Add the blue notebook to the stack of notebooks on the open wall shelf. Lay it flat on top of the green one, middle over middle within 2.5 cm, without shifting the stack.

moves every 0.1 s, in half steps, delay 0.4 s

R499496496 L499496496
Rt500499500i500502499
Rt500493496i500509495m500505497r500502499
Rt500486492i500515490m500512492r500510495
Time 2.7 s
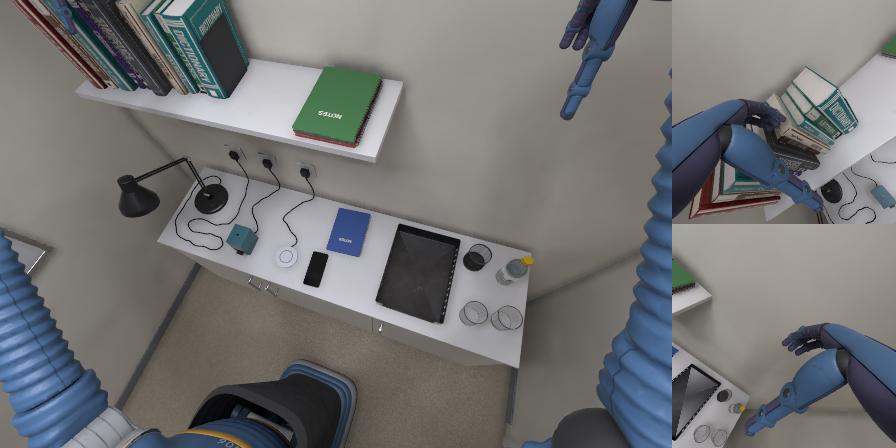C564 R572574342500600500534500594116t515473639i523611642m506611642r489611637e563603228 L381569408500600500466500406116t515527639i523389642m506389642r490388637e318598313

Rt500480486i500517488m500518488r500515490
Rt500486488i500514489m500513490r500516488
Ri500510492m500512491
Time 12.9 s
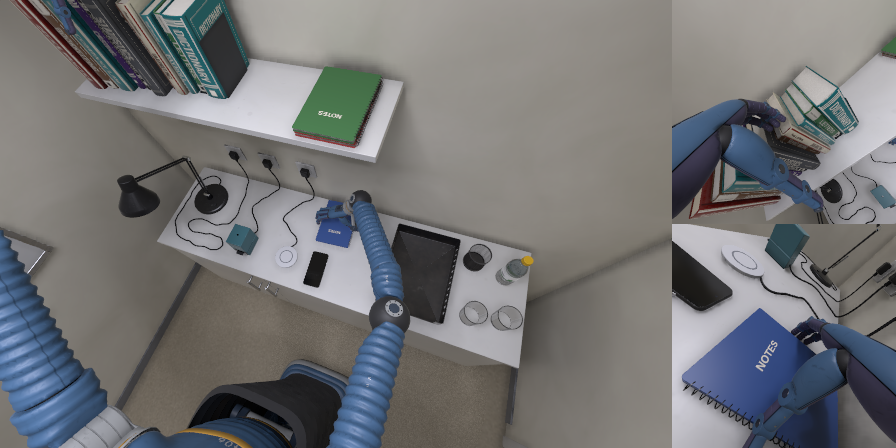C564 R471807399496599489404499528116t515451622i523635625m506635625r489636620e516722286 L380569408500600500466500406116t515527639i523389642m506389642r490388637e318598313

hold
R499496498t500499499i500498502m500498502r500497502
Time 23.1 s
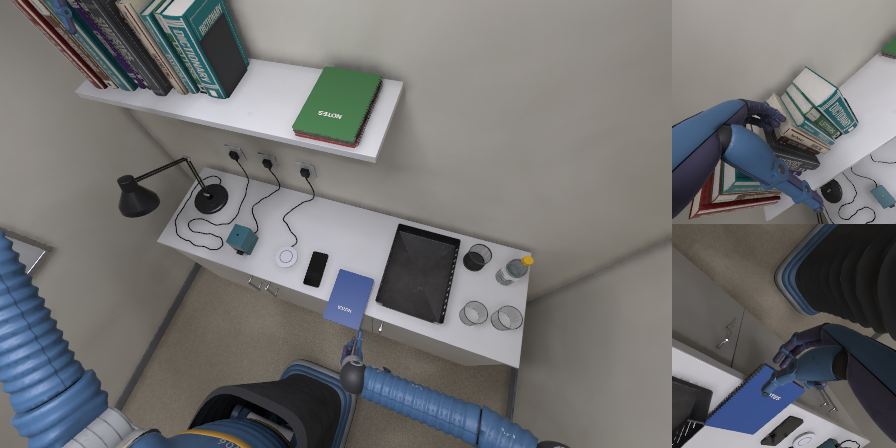C564 R490792280511551585466583455035t515517644i523566642m506566642r491532571e594704202 L381569408500600500466500406116t515527639i523389642m506389642r490388637e318598313

R504530514516472483500
R498528533516472483500
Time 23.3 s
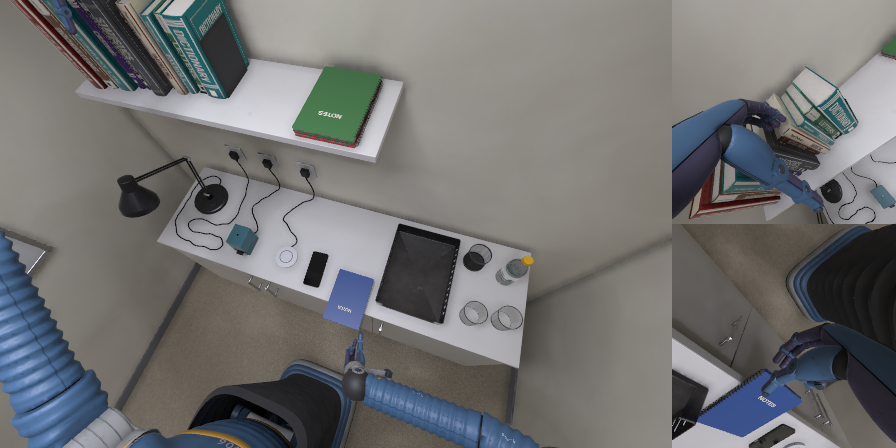C564 R491796278505545589477587457035t515517644i523566642m506566642r491532571e594705200 L381568408500600500466500406116t515527639i523389642m506389642r490388637e318598313

R494520555513478486500
R489508569506488492500
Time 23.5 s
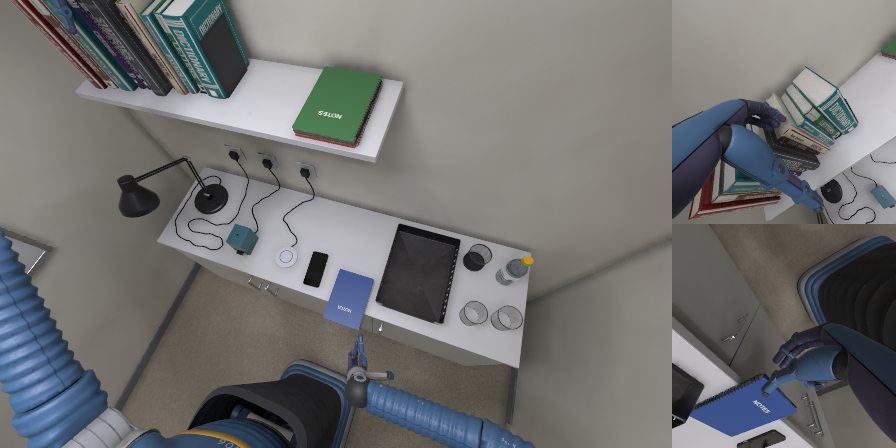C564 R491799277498539592487591461035t515517644i523566642m506566642r491532571e595707198 L381569408500600500466500406116t515527639i523389642m506389642r490388637e318598314

R487500563503494497500
R491498546
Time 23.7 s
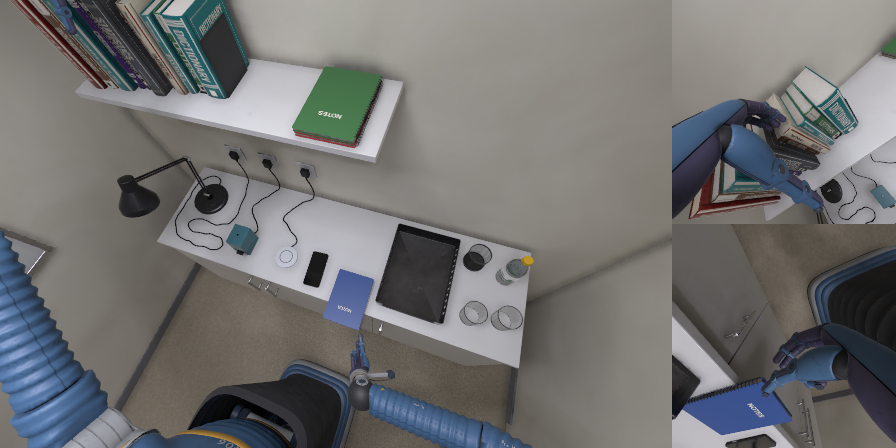C564 R491802280490533594497594466035t515517644i523566642m506566642r491532571e594708199 L381568408500600500466500406116t515527639i523389642m506389642r490388637e318598313

R496498524
hold
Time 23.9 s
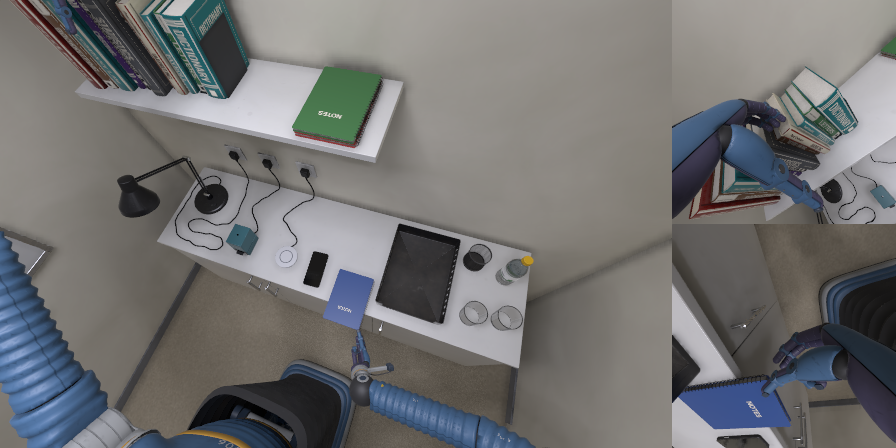C564 R490804286485530594503595470035t515517644i523566642m506566642r491532571e592709205 L381569408500600500466500406116t515527639i523389642m506389642r490388637e318598314

hold
R499496498
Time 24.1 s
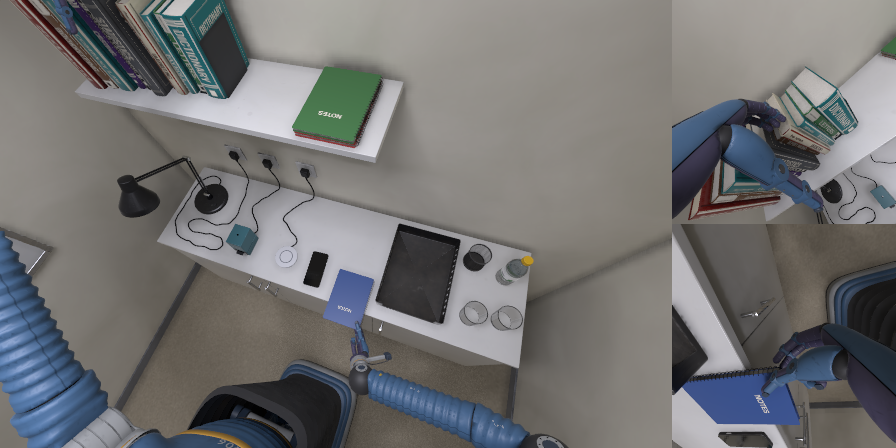C564 R489805293483529594505596471035t515517644i523566642m506566642r491532571e591709209 L381569408500600500466500406116t515527639i523389642m506389642r490388637e318598314

Rt500501500
Rt500505500i500496500m500496500
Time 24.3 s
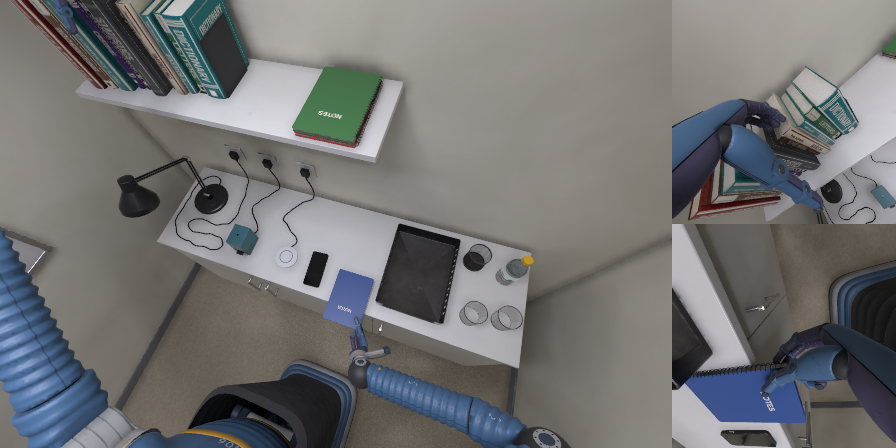C564 R489805295483529594505596471035t515517644i523566642m506566642r491532571e591709210 L381569408500600500466500406116t515527639i523389642m506389642r490388637e318598313

hold
Rt500505500i500496500m500496500
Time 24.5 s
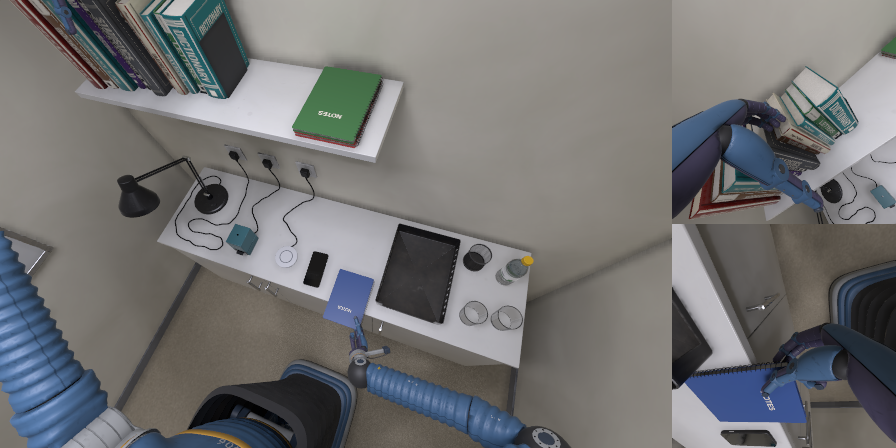C564 R489804295483529594505596471035t515517644i523566642m506566642r491532571e591709210 L381568408500600500466500406116t515527639i523389642m506389642r490388637e318598313

Rt500505500i500496500m500496500
Rt500505500i500496501m500496501
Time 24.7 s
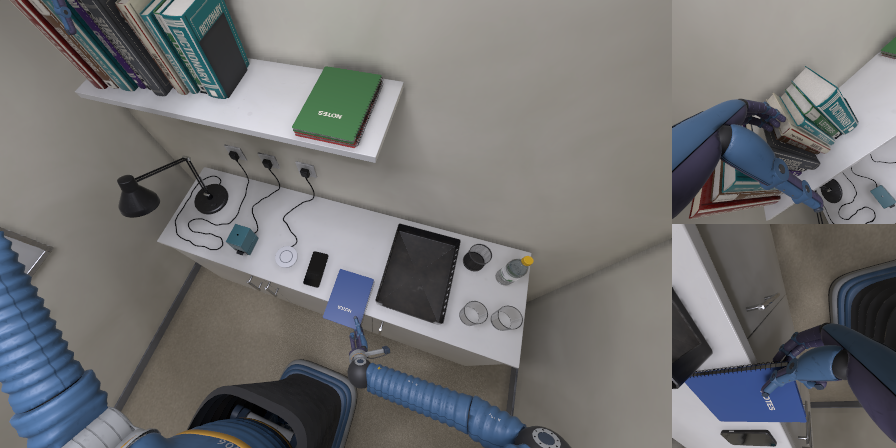C564 R488804295483529594505596471032t515518644i523565642m506566642r491532571e591709210 L381569408500600500466500406116t515527639i523389642m506389642r490388637e318598313

Rt499500500i500496500m500496500
Rt500499500i500495500m500495500
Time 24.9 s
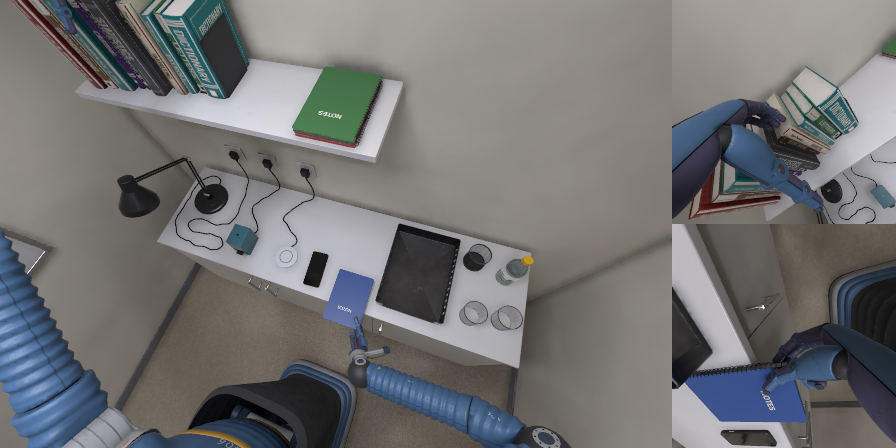C564 R488804295483529594505596471027t515521644i523563642m506563642r491532571e591709210 L381569408500600500466500406116t515527639i523389642m506389642r490388637e318598313

Ri500494500m500495500
Rm500495500
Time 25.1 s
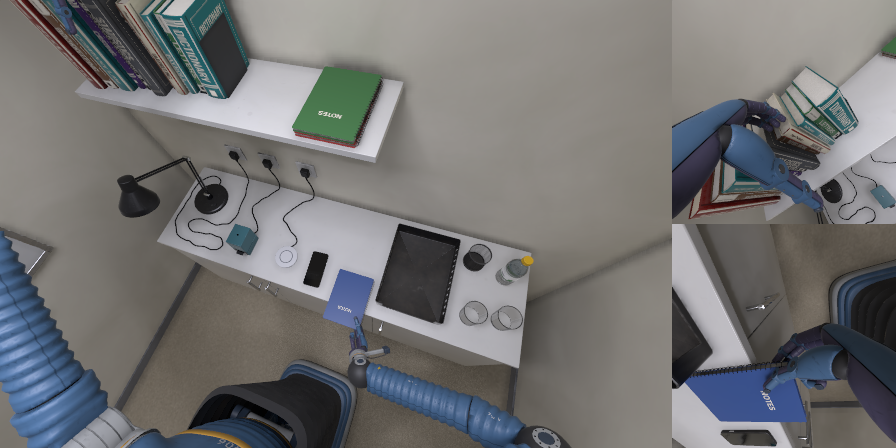C564 R488804295483529594505596471022t515523644i523560642m506561642r491532571e591709210 L381569408500600500466500406116t515527639i523389642m506389642r490388637e318598313

Rt500503500i500499499m500499499
Rt501515500i499495497m500495497r500500498
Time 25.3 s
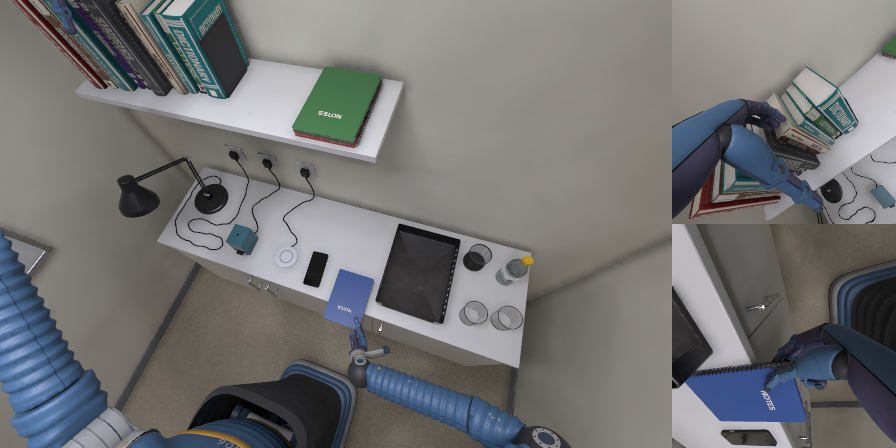C564 R488804295483529594505596471020t515523644i523558642m506558642r491532571e591709210 L381569408500600500466500406116t515527639i523389642m506389642r490388637e318598313

Rt501527499i498489495m499490495r500500496
Rt502531497i497486494m499487493
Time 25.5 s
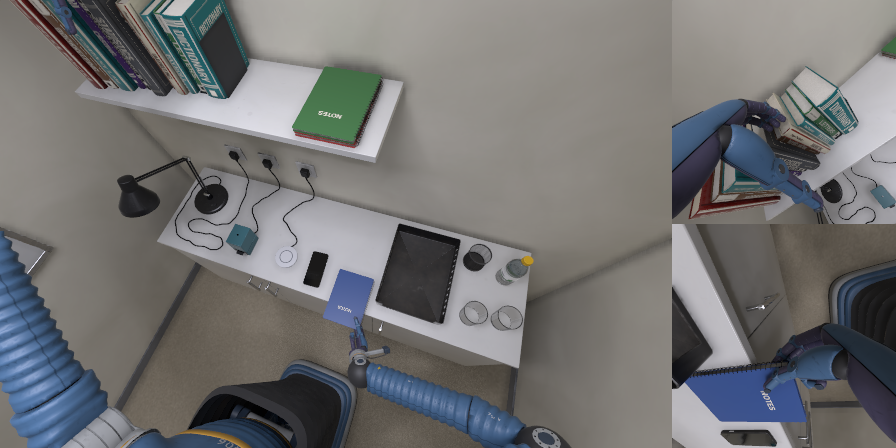C564 R489805295483529594505596471017t515522644i524554643m506555643r491532571e591709210 L381569408500600500466500406116t515527639i523389642m506389642r490388637e318598313

R499496498502498499500t502527497i497485494m499486493r500500496
R501486502t502527496i497484493m499484492r500501496
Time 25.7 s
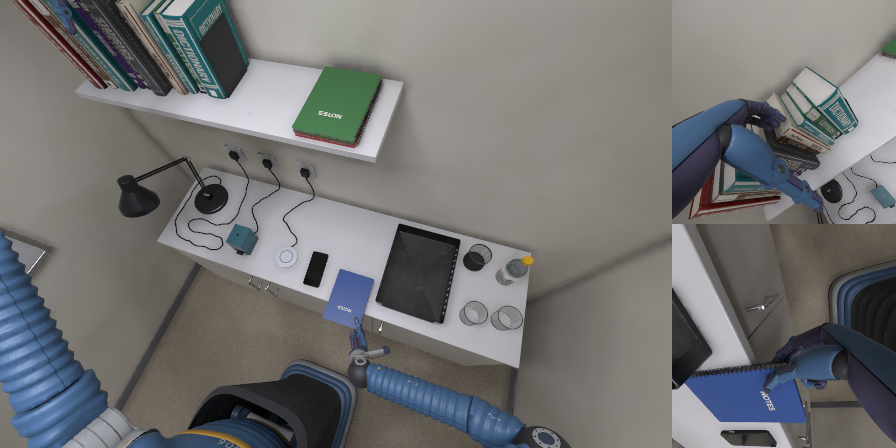C564 R489804295483529594505596471015t515524645i524555642m506555642r491532570e591709210 L381569408500600500466500406116t515527639i523389642m506389642r490388637e318598313

R502474506t502526496
R503452512r500501497
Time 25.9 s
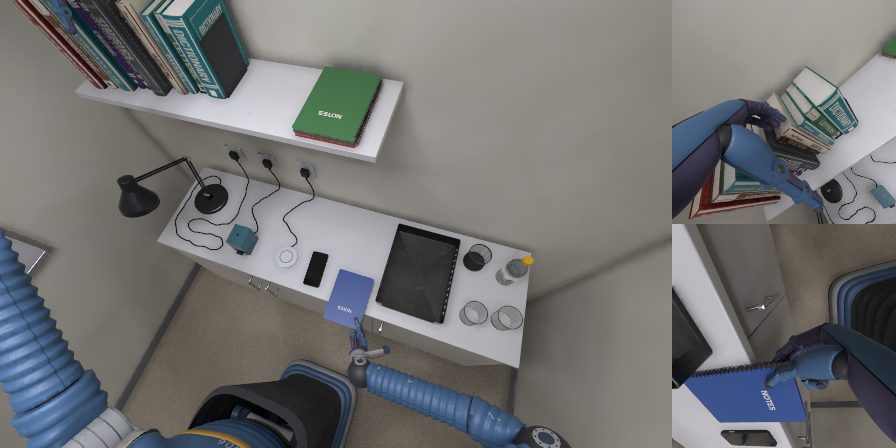C564 R489804295483530594505596471010t515529645i524554642m506555642r491532567e591708210 L381569408500600500466500406116t515527639i523389642m506389642r490388637e318598313

R506428517r500501497e508452506
R508408523502502499500e510440508
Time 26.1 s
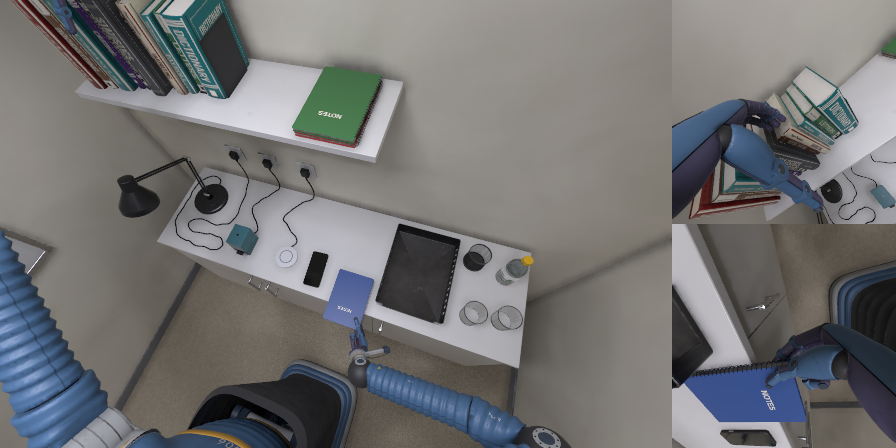C564 R489803295483529594505596471010t514530645i524555642m505555642r491532564e591708210 L381569408500600500466500406116t515527639i523389642m506389642r490388637e318598313

R508396529r500501497
R506390531
